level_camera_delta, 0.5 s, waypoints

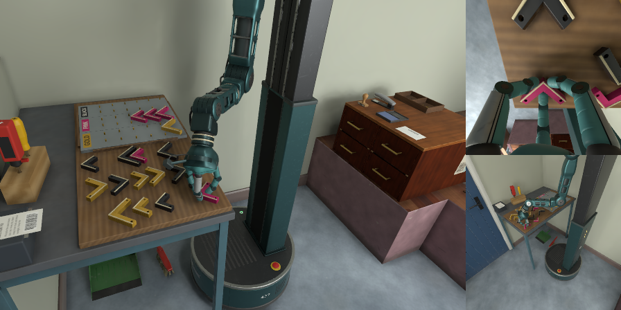R -54 591 696, 0 100 0, 12 0 99, 19, tips 0 -18 152, 15 9 153, -17 10 153. Base. Camera 1487, 4 55 84, 100 -6 0

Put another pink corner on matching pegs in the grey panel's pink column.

R493468510500499500482t500516493i485491490m519489489 B500500500
